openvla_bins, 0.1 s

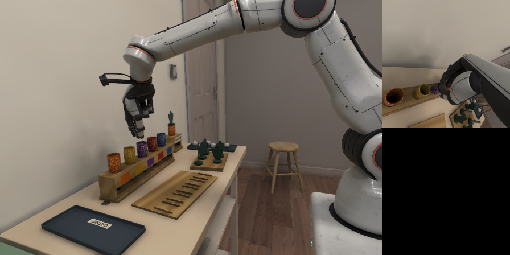R -191 15 797, 11 94 31, -47 -23 85, 17, tips 21 45 176, 34 84 178, 9 84 178, -14 57 91, -30 56 82. Base. Camera 1103, -4 -98 -19

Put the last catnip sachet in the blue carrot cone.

135 125 146 125 138 133 28 128 128 128 128 128 128 128 128 128 128 128 128 128 128 128 128 128 128
